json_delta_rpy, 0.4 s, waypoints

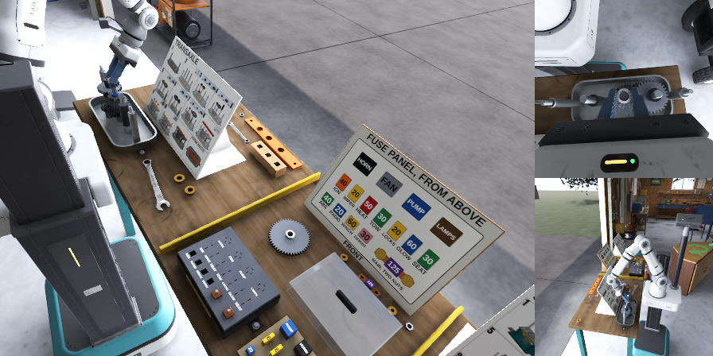R 280 -234 178, -6 57 -82, 99 11 0, 25. Base. Camera -777 -122 774, 56 -43 -71, -49 -86 13

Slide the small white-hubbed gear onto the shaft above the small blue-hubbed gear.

{"arm": {"position": {"x": 0.5, "y": -0.1, "z": -29.7}, "grip": 0.00}, "base": {"forward": -0.1, "left": 0.0, "turn_left": 0.0}}
